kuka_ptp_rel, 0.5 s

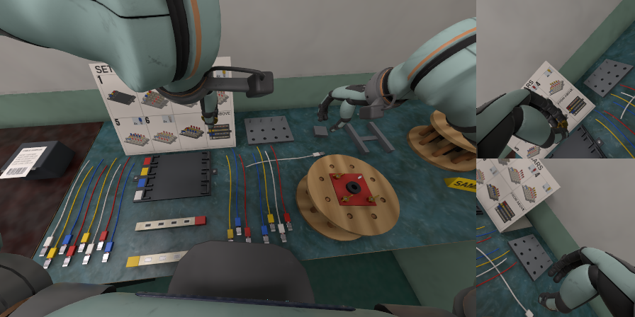R joints 57 67 -20 131 108 -113 82, 439 -199 223, 0 0 -100, 94 34 0, 26, tips 13 20 104, 20 59 105, 6 58 105. L joints 125 57 -74 133 130 -117 150, 362 71 291, 0 0 -100, -99 -15 0, 6, tips 12 -30 104, 20 -47 105, 5 -50 105. Torso joints 236. Base. Head 3 49. Camera 139 6 498, 55 3 -83, 5 -100 -1

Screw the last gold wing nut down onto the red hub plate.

R: PTP_REL {A1 0.33, A2 -0.15, A3 -0.33, A4 -0.07, A5 -0.02, A6 -0.15, A7 0.22}
R: GRIP(25.9)
L: PTP_REL {A1 -0.20, A2 0.27, A3 0.09, A4 0.12, A5 -0.11, A6 0.05, A7 -0.17}
L: GRIP(0.0)
SET_base({forward -6.6, left -148.8, turn_left 3.40})
